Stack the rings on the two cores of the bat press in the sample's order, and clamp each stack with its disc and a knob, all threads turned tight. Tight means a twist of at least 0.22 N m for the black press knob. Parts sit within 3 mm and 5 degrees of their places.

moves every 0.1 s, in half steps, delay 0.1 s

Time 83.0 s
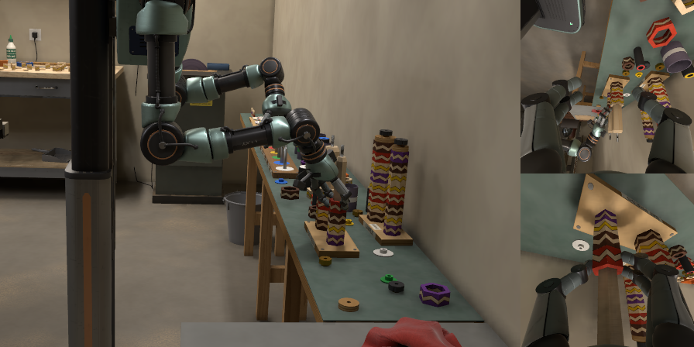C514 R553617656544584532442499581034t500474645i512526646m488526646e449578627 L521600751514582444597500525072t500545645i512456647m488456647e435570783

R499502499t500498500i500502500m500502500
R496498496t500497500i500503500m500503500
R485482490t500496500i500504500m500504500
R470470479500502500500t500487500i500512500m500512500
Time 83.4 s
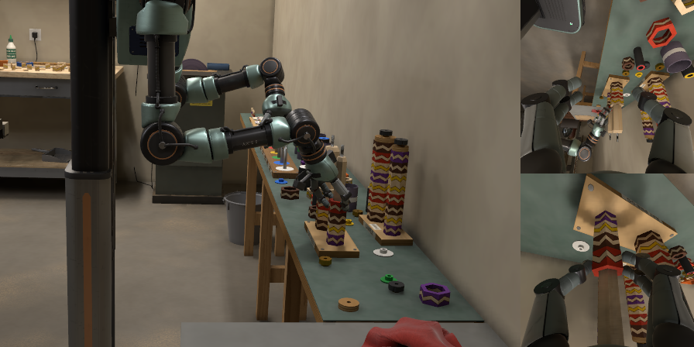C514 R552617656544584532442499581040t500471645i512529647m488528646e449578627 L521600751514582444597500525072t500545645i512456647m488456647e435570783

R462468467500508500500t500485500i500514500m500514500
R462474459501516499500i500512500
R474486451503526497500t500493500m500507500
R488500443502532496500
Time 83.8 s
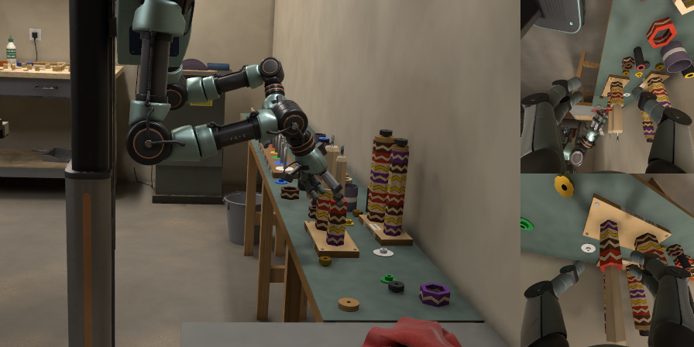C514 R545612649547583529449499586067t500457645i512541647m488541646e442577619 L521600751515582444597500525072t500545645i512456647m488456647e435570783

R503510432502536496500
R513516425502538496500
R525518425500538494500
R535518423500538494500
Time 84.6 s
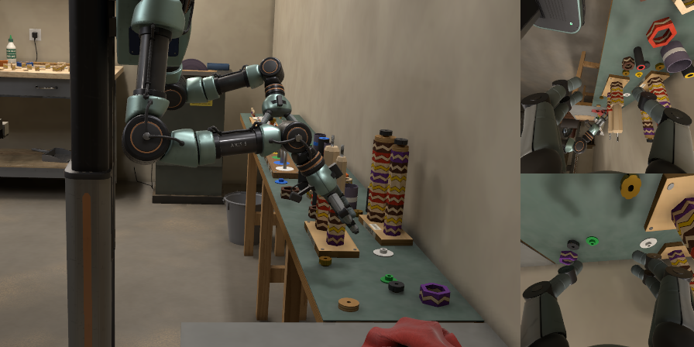C514 R558618618560580500500500600070t500456645i512543647m488543646e443572602 L521600750515582444597500525072t500545645i512456647m488456647e435570783

R578520428497536494500
R582522429497534494500
R585526432499534496500
R586528437499532496500
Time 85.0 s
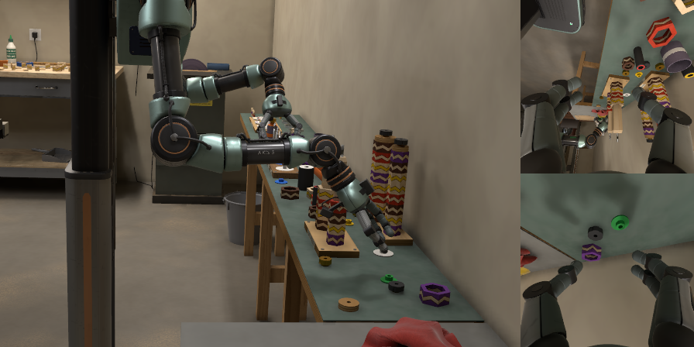C514 R572622605561578486522500597070t500456645i512543647m488543646e457573603 L521600750514582444597500525072t500545645i512456647m488456647e435570783

R583536442499530496500
R578544446497528497500
R561554460497524497500
R545560472497520497500
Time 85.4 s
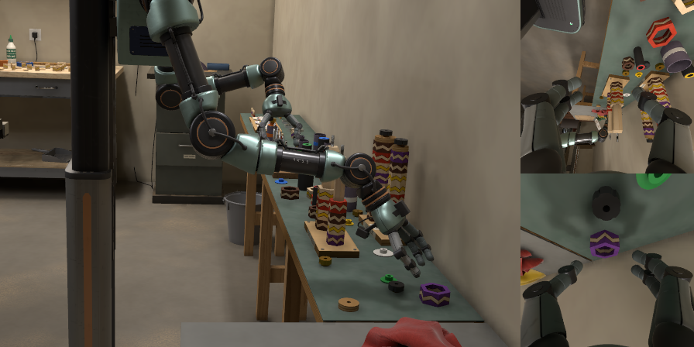C514 R591631590558576471545500589070t500456645i512543647m488543646e477570609 L521600750514582444597500525072t500545645i512456647m488456647e435570783

R525556488
R513540493
R503524497500500500500
hold
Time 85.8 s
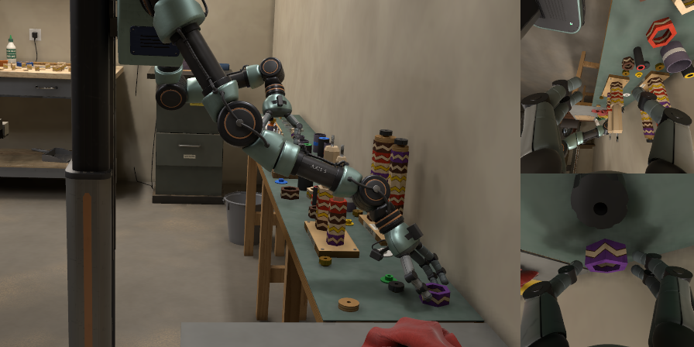C514 R597641587556575466551500586070t500456645i512543647m488543646e491564614 L521600751514582444597500525072t500545645i512456647m488456647e435570783

hold
hold
Rt500504500i500497500m500496500
R499496501t500512500i500488500m500488500
Rt500513500m500488500
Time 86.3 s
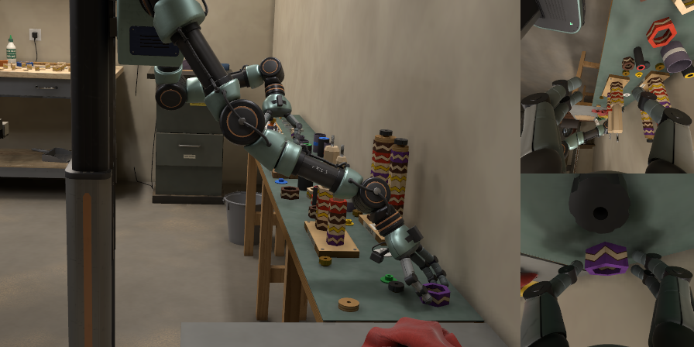C514 R597642587556575466551500586068t500457645i512542647m488542646e492563615 L521600751514582444597500525072t500545645i512456647m488456647e435570783

Rt500504500i500498500m500498500
Rt500507499i500495499m500495499
Rt500516497i500488498m500488498
R497498500t500526492i500479495m500479495
R497494500t500526492i500479495m500479495
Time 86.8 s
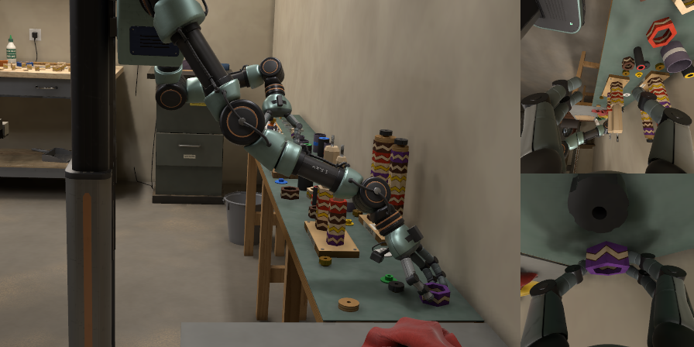C514 R597642587556575466551500586051t500466645i512534646m488534646e492563615 L521600750514582444597500525072t500545645i512456647m488456647e435570783

R497474500t500527491i500478495m500478495
R496450496500502500500t500526492
R485424487501512499500i500479495
R474408475503520500500t500525492m500479495
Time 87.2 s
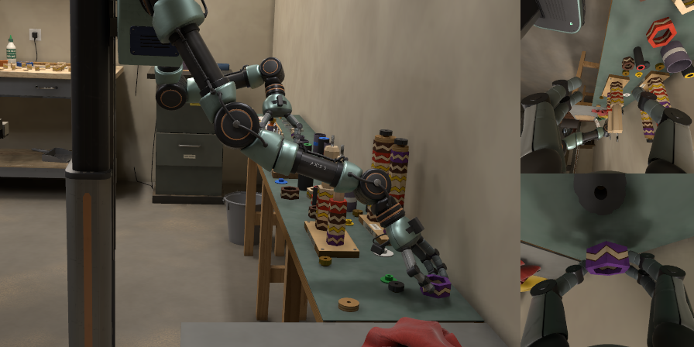C514 R596636586556575466552500585049t500467645i512533646m488533646e489565613 L521600750514582444597500525072t500545645i512456647m488456647e435570783

R463404460503526500500
R455406449500530500500
R448418441500530500500t500524493i500480496m500480496
R446420439500532500500
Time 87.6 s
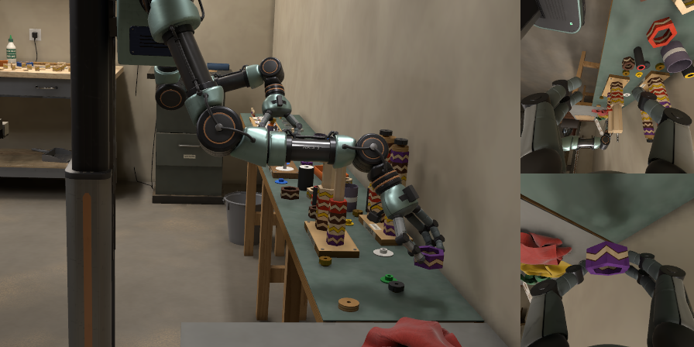C514 R588617578549576456567499574049t500467645i512534646m488533646e481567605 L521600750514582444597500525072t500545645i512456647m488456647e435570783

R444422437500536500500
R443422436500538500500
R443420436500538500500
R443422436499538501500
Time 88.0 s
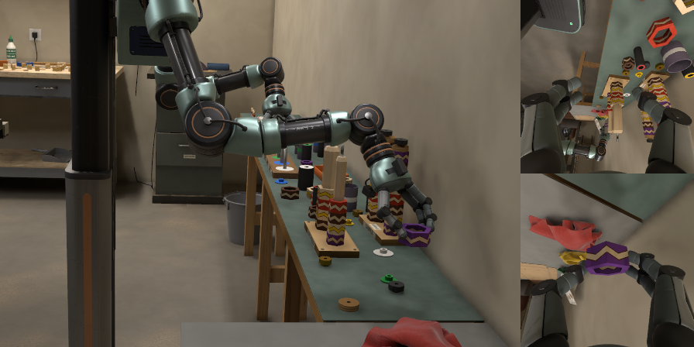C514 R576601564536576446584499555049t500467645i512534647m488533646e476564594 L521600750514582444597500525072t500545645i512456647m488456647e435570783

R444424437499538501500
R442422437499538501500
R440420435500536500500
R440420435500534500500
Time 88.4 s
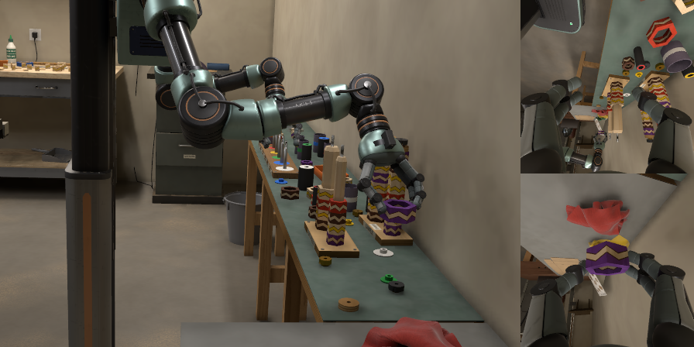C514 R564585552521576438595500531049t500467645i512534647m488533646e474556581 L521600750514582444597500525072t500545645i512456647m488456647e435570783

R443426438499528501500t500523494i500481496m500481496
R447432446499524501500
R455442454499518501500
R466454466500512500500
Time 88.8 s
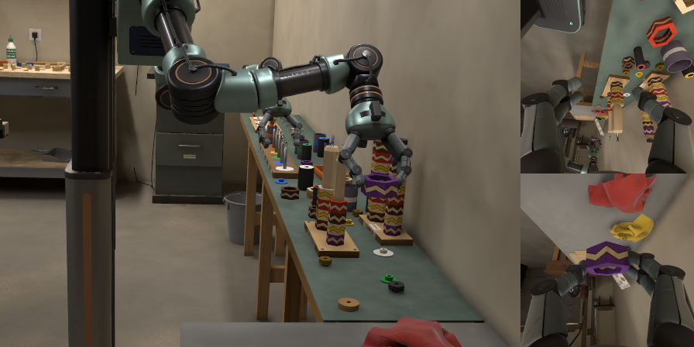C514 R553571539508575435599500512049t500467645i512533647m488533646e471541566 L521600750514582444597500525072t500545645i512456647m488456647e435570783

R479474481
R492490494500502500500
hold
hold
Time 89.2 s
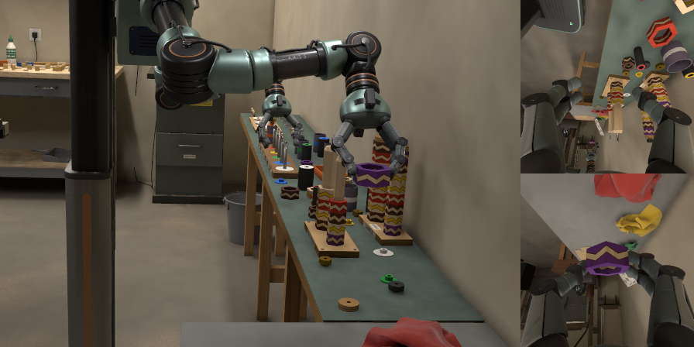C514 R549567536506575435600500509049t500467645i512533647m488533646e468531560 L521600750514582444597500525072t500545645i512456647m488456647e435570783

hold
B501504500
B502510500
B503518500
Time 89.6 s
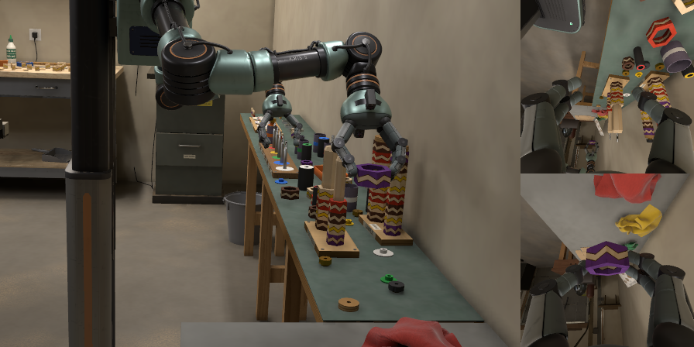C514 R550567536506576435600500508049t500467645i512533647m488533646e468531560 L521599751514582444597500525072t500545645i512456647m488456647e435570784

B504526500
B505533500
B506540500
B507546500
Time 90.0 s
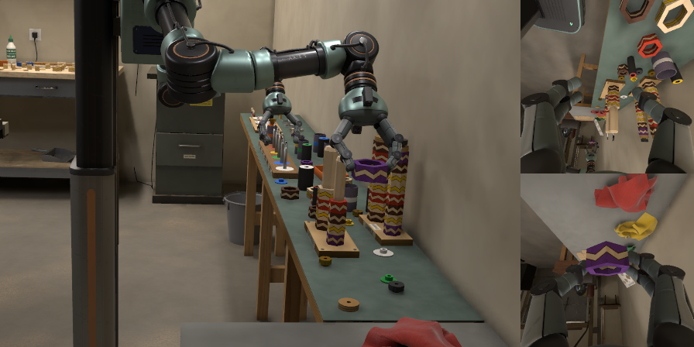C514 R550567548506575435600500508049t500467645i512533647m488533646e469532570 L522600762514582444597500525072t500545645i512456647m488456647e435570794

B508552499
B509557499
B510561500
B511566500
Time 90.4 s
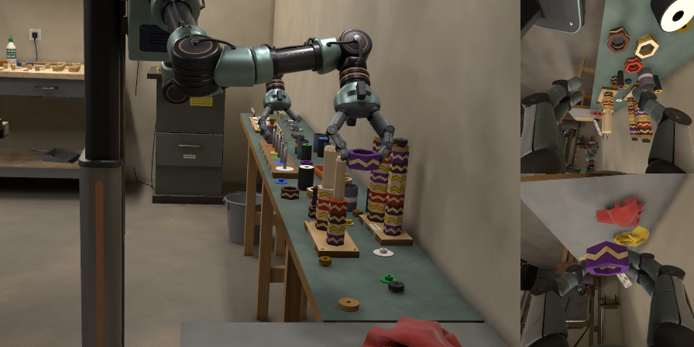C514 R550567567505575435600500508049t500467645i512533647m488533646e469532591 L522600781514582444597500525072t500545645i512456647m488456647e436570815

B511569500
B511572499
B511574500
B512575500
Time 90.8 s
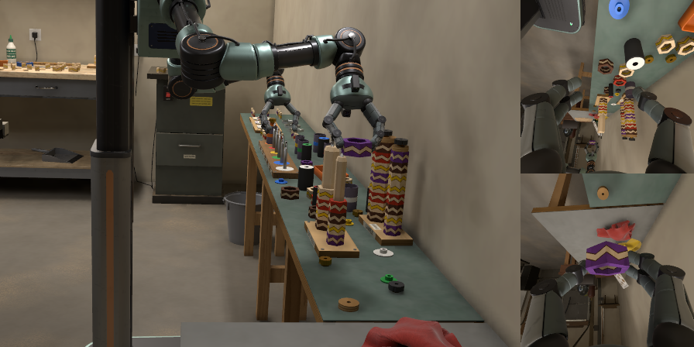C514 R551567599505575435600500508049t500467645i512533647m488533646e470532620 L523600814514582444597500524072t500545645i512456647m488456647e437570843

B512575500
B512574499
B512574499
B511569500
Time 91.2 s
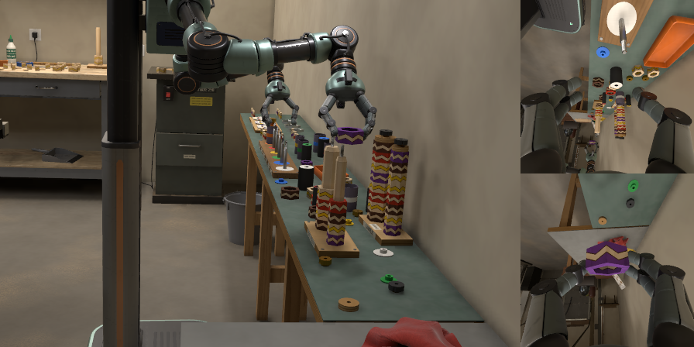C514 R552567631505575435600500508049t500467645i512533647m488533646e471531652 L524600845514582444597500524072t500545645i512456647m488456647e438570875

B511567500
B510564500
B509561499
B509557500
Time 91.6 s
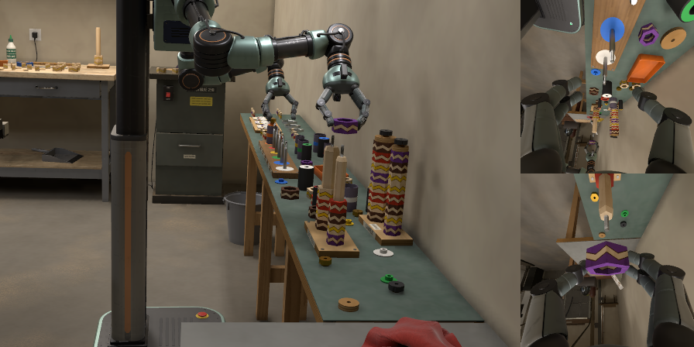C514 R553567659505575434600500508049t500467645i512533647m488533646e472531680 L525600873514582444597500524072t500545645i512456647m488456647e439570903

B508551500
B507543500
B506536499
B505530499
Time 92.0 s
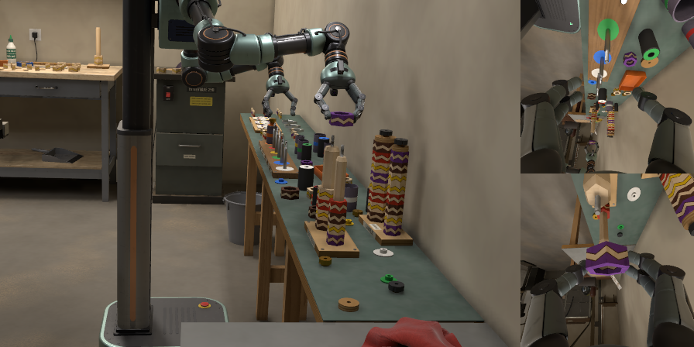C514 R554566678505575434600500508049t500467645i512533647m488533646e473531702 L526600893514582444597500524072t500545645i512456647m488456647e440570925

B504524500
B502516500
B501508500
hold
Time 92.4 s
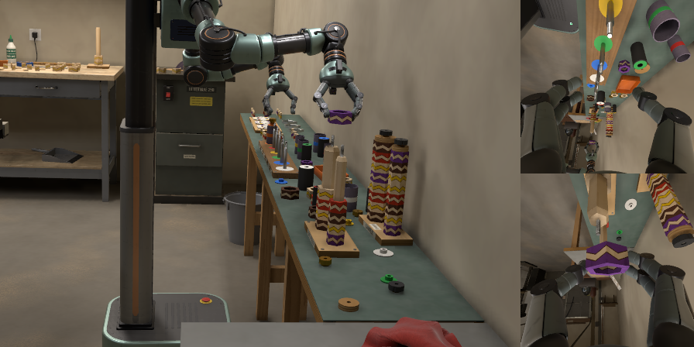C514 R554566688505575434600500508049t500467645i512533647m488533646e473531712 L527600902514582444597500524072t500545645i512456647m488456647e441570936

hold
hold
hold
hold
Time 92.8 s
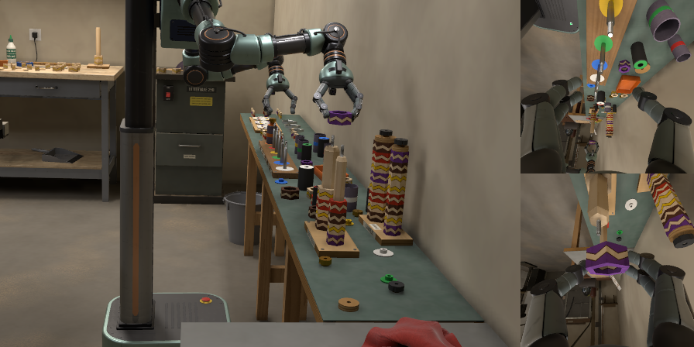C514 R554567687505576435600500508049t500467645i512533647m488533646e473531713 L527600902514582444597500524072t500545645i512456647m488456647e441570936

hold
hold
hold
hold
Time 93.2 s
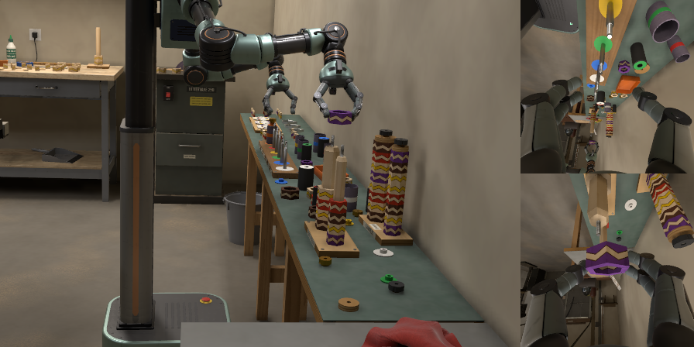C514 R554567688505575435600500508049t500467645i512533647m488533646e473531713 L527600903514582444597500524072t500545645i512456647m488456647e441570936

R484524501500498500500
R474552502
R477570502500498497500
R489570502
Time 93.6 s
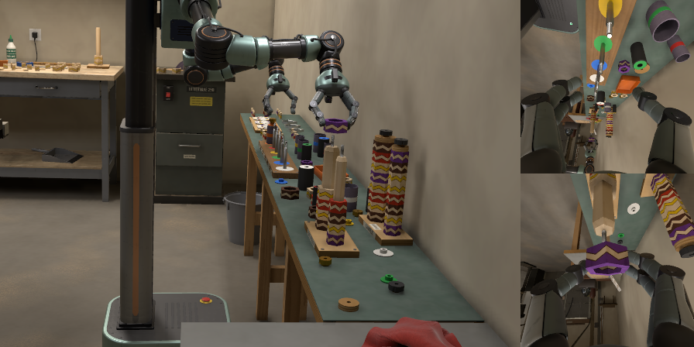C514 R551574688506575434600500509049t500467645i512533647m488533646e470531712 L527600902514582444597500524072t500545645i512456647m488456647e441570936

R494560503
R500550503
R499564501
R499590501
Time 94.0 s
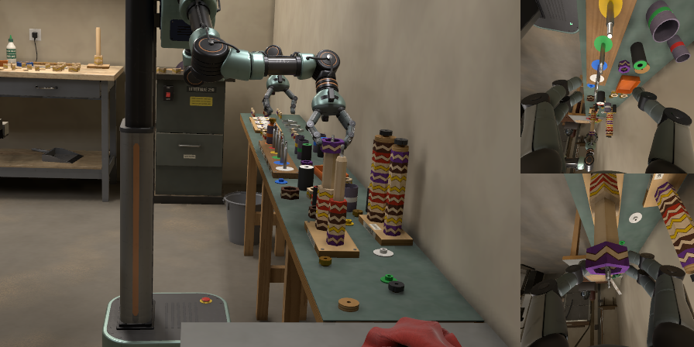C514 R551585688507575435600499509049t500467645i512533647m488533646e468539715 L527600902514582444597500524072t500545645i512456647m488456647e441570936

R497594500
R497586500
R499564501
R499542501
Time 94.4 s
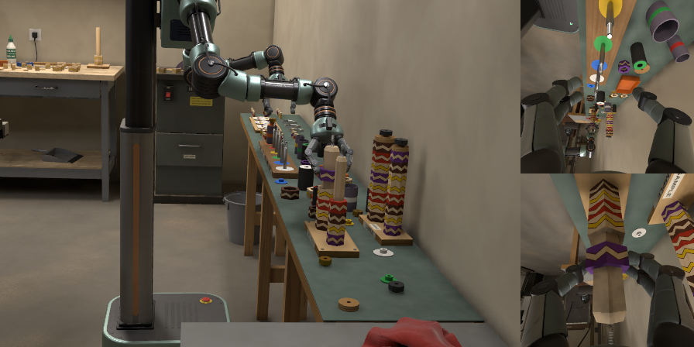C514 R551604688507576435600499509049t500467645i512533647m488533646e468551725 L527600903514582444597500524072t500545645i512456647m488456647e441570936

R497520500
hold
hold
Rt500522494i500482496
Rt500517496i500486497m500486497
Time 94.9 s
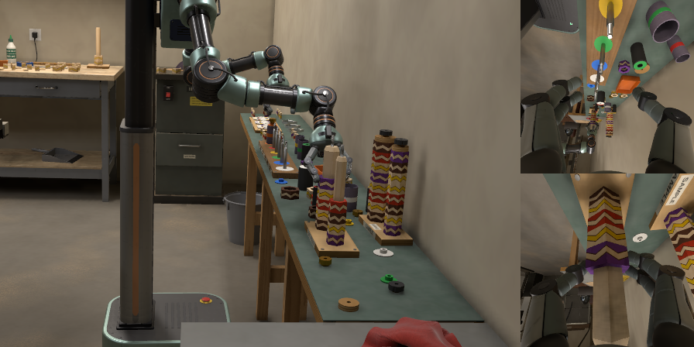C514 R551610688507575435600499509049t500467645i512533647m488533646e468554728 L527600903514582444597500524072t500545645i512456647m488456647e441570936

R497502500t500506499i500495499m500495499
R497504500t500499500i500501500m500501500
R497502500t500498500i500502500m500502500
R497496503t500497500i500503500m500503500
R497484517t500496500i500504500m500504500
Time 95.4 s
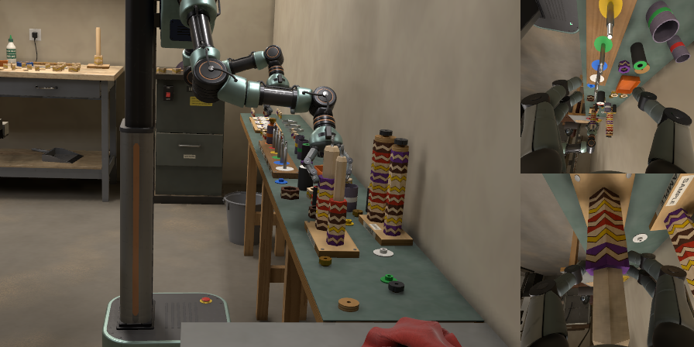C514 R551610688507575435600499509054t500464645i512535647m488535646e468555728 L527600903514582444597500524072t500545645i512456647m488456647e441570936

R494472535500502500500t500495500i500504500m500504500
R495460559501512499500t500497500m500502500
R497458576504524496500i500501500m500501500
R508480588510542493500
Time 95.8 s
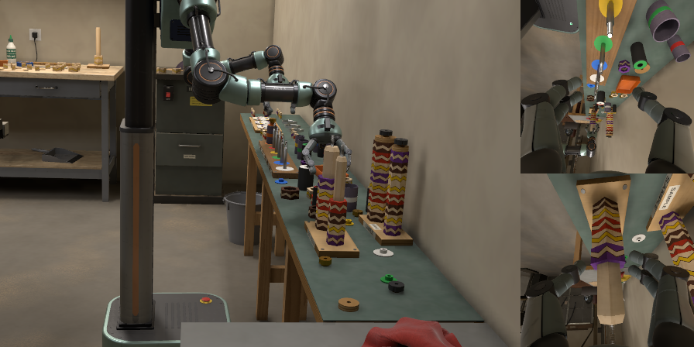C514 R550604697504576435600498504061t500460645i512539647m488539646e468555729 L527600902514582444597500524072t500545645i512456647m488456647e441570936

R518512590513556491500
R526534593517566489500
R526544590519570488500
R524546590517572487500
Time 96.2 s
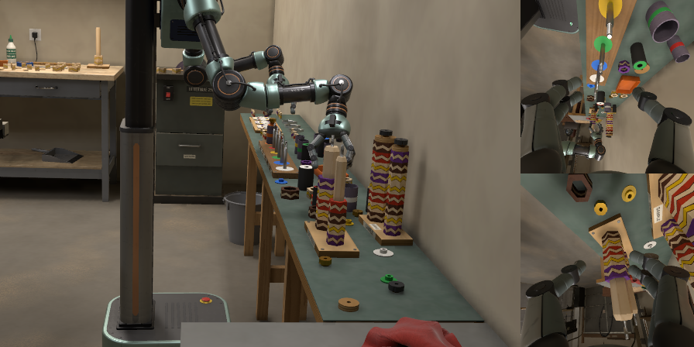C514 R554608716484583446593493463061t500460645i512539647m488539646e481563745 L527600903514582444597500524072t500545645i512456647m488456647e441570936

R518544587517572487500
R515538590519574482500
R511530591519574482500
R508524597516574482500
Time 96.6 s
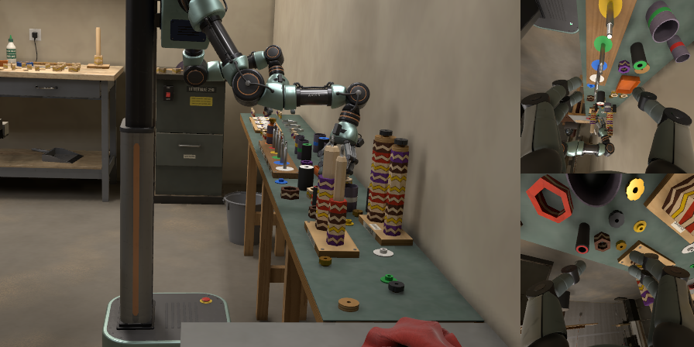C514 R558617735471591469561492421061t500460645i512539647m488539646e495562757 L527600903514582444597500524072t500545645i512456647m488456647e441570936

R505518599515572484500
R505514605512570486500
R502512605510564488500
R503512606508560488500
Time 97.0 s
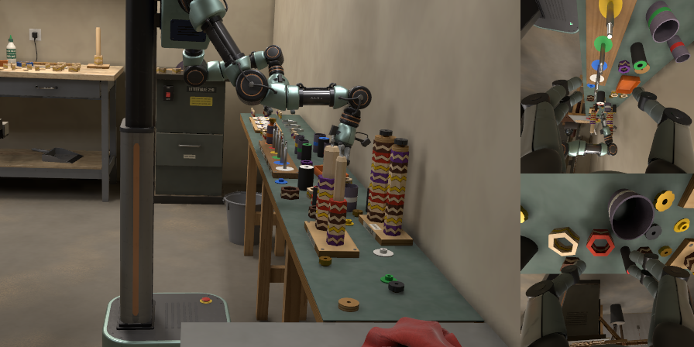C514 R560621756472596492514497401061t500460645i512539647m488539646e497562762 L527600903514582444597500524072t500545645i512456647m488456647e441570936

R503512606505554490500
R506512606503550492500
R507514608502548493500
R509518604502542496500
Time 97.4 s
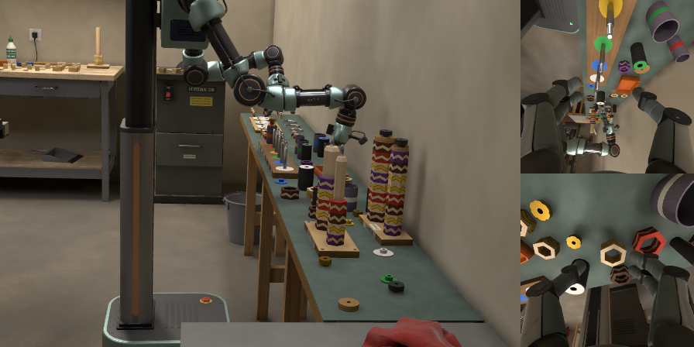C514 R562624779478597505477500403061t500460645i512539647m488539646e495566771 L527600903514582444597500524072t500545645i512456647m488456647e441570936

R510520605500538497500
R511518594500530497500
R508518585499526499500
R507514567500518500500
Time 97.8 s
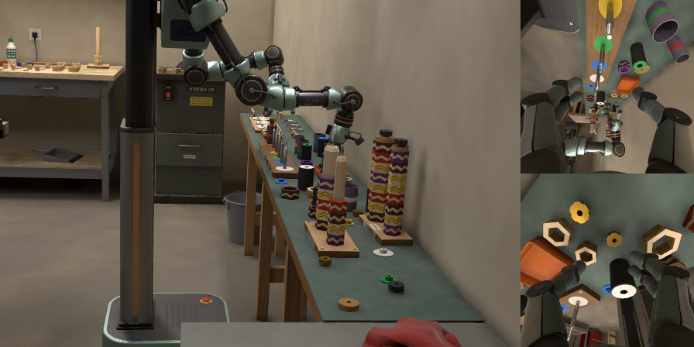C514 R565629800482598510453500412061t500460645i512539647m488539646e496566784 L527600903514582444597500524072t500545645i512456647m488456647e441570936

R504510548500512500500
R502506526
hold
R499498499
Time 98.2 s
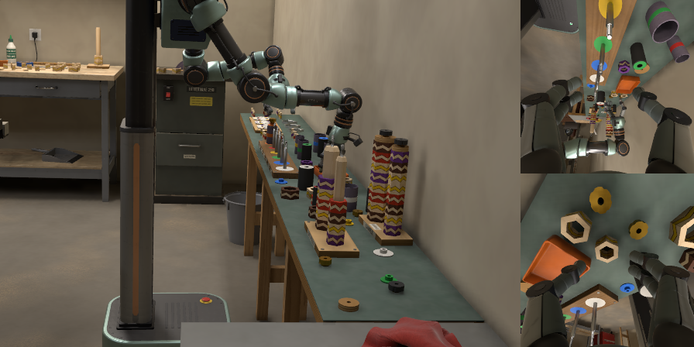C514 R566631809482598511446500416061t500460645i512539647m488539646e498564791 L527600903514582444597500524072t500545645i512456647m488456647e441570936

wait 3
R497498497500502500500
hold
hold
R499498499
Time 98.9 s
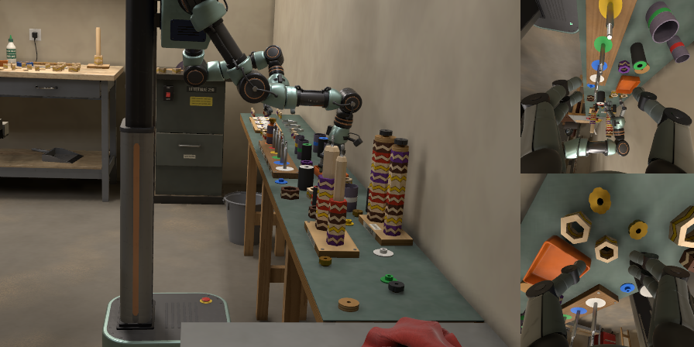C514 R566631808482598511446500416061t500460645i512539647m488539646e498565791 L527600903514582444597500524072t500545645i512456647m488456647e441570936

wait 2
R497508500t500505500i500495500m500495500
R497520500
R496526501t500505500i500495500m500495500
R496524501i500498500m500498500
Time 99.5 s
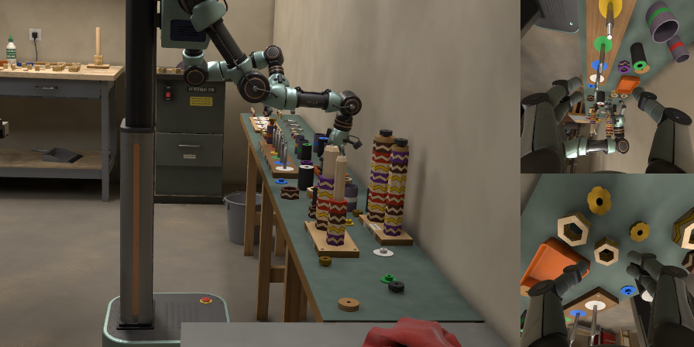C514 R566634808482598511446500416054t500464645i512536647m488535647e498564791 L527600903514582444597500524072t500545645i512456647m488456647e441570936

R496524501t500510499i500493499m500493499
R496526501t500503500i500497500m500497500
R496524501t500509499i500493499m500493499
R496522498t500496501i500501501m500502501
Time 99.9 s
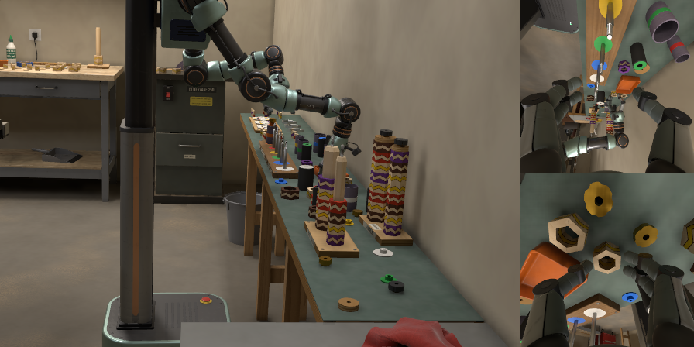C514 R565639809482598511446500416043t500470645i512531646m488531646e499564791 L527600903514582444597500524072t500545645i512456647m488456647e441570936

R496514498i500502500
hold
Ri500502500
hold
Rt500505500i500496500m500495500 Lt500495500i500504500m500504500
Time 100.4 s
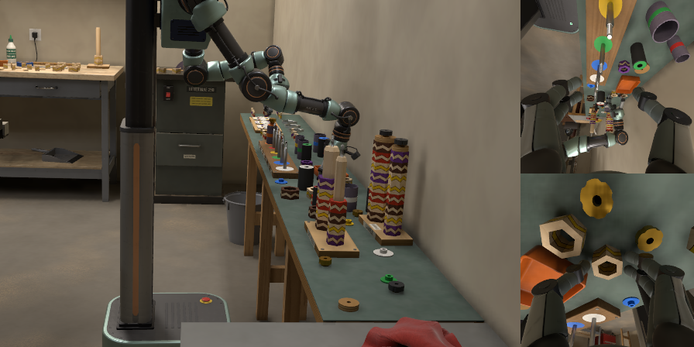C514 R565642809482598511446500416048t500467646i512532646m488532647e499563791 L527600903514582444597500524072t500545645i512456647m488456647e441570936

R499498499500498497500i500495500m500494500 Li500505500m500505500
R499496499t500506500 Lt500495500
Rt500506500i500495500m500494500 Lt500495500i500505500m500505500
R499498499t500505500i500495500m500495500 Lt500498500i500502500m500502500
Rt500501499i500495500m500499499 Lt500489499i500508499m500508499
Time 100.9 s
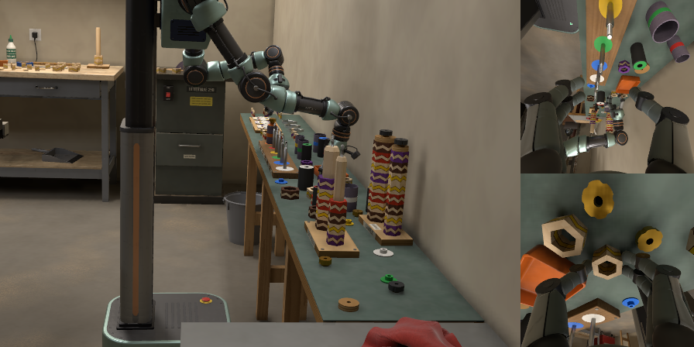C514 R565642809483598511446500416038t500472646i512528647m488527647e498564791 L527600903514582444597500524063t500540645i512461647m488460647e441570936

Rt500510497i500494499m500492498 Lt500497500i500503500m500503500
Rt500519493i500488496m500486495 Lt500489498i500509499m500509499
R499496499t500524491i500485495m500482495 Lt500503500i500499500m500499500
R497482500t500522492m500483495
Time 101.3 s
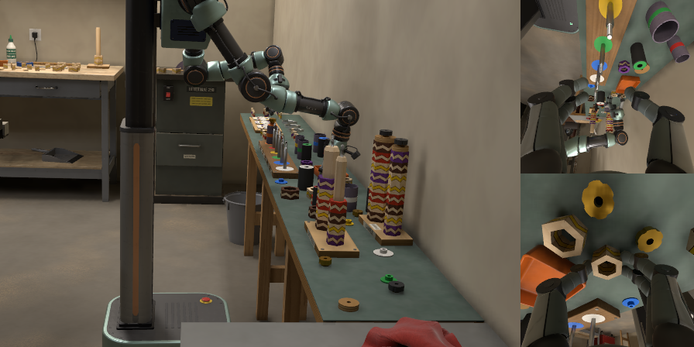C514 R565642809483598511446500416036t500473646i512526647m488526647e499564791 L527600903514582444597500524051t500534645i512466646m488465646e441570936

R497462500i500484495 Lt500506501
R497440500
R499422499
R499418499
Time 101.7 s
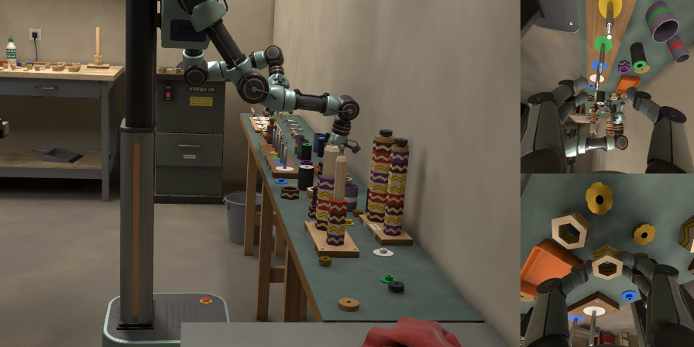C514 R565635809484598511446500416034t500474645i512526646m488525647e497565791 L527600903514582444597500524055t500537645i512465646m488465646e441570936

R499422499
R497436500
R497452500
R499472499
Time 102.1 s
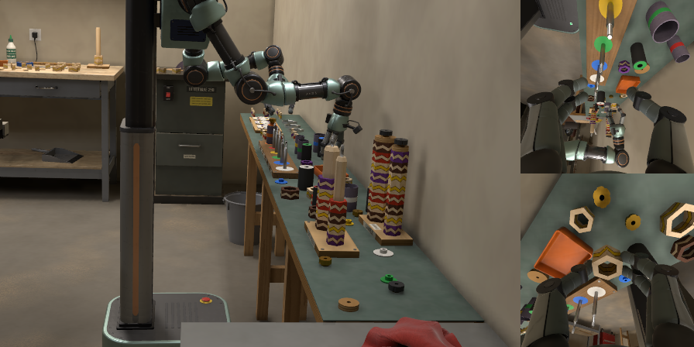C514 R565620809484598511446501416034t500474645i512526646m488525647e496566792 L527600903514582444597500524055t500537645i512465646m488465646e441570936

hold
hold
hold
B500502495
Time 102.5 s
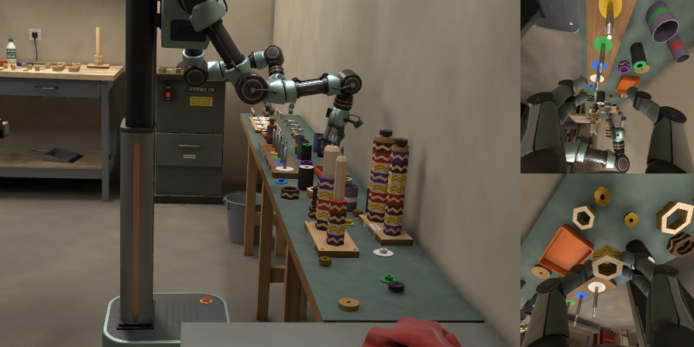C514 R565616809483598511446500416034t500474645i512526646m488525647e496565792 L527600903514582444597500524055t500537645i512465646m488465646e441570936

B500507481
B499515463
B499520449
B499521448
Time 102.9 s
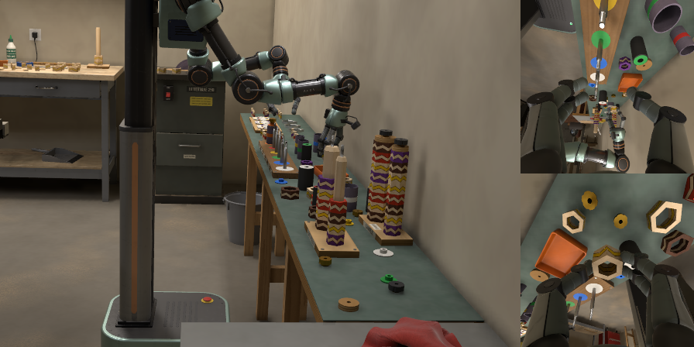C514 R562617803484598512440500420034t500474645i512526646m488525647e493565791 L530600899510582443599500517055t500537645i512465646m488465646e445570938

B500517457
B500511473
hold
hold
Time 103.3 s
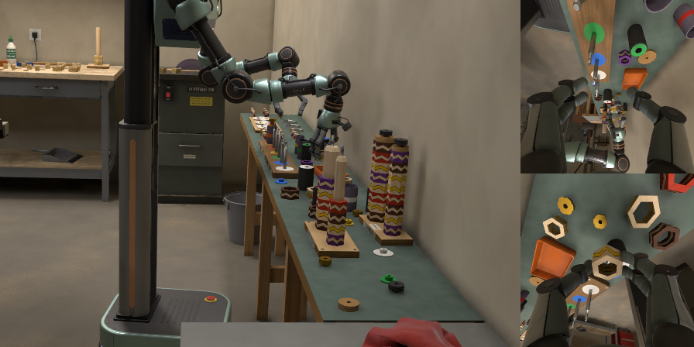C514 R556616796486598514432500427034t500474645i512526646m488525647e486565791 L535600895504582442600500507055t500537645i512465646m488465646e456570943

hold
hold
hold
hold
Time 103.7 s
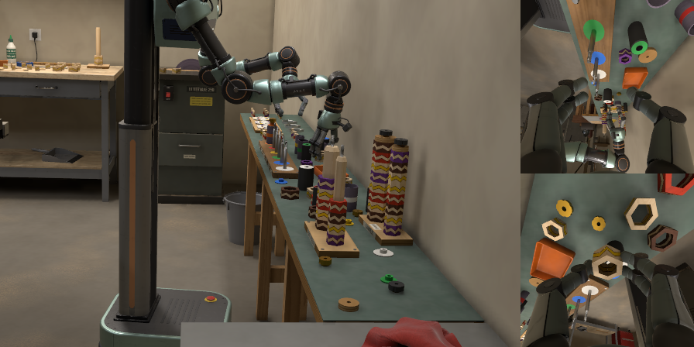C514 R557616795486598514432500426034t500474645i512526646m488525647e486565790 L535600894504582443600500507055t500537645i512465646m488465646e456570942

hold
hold
hold
R492504483501480499500
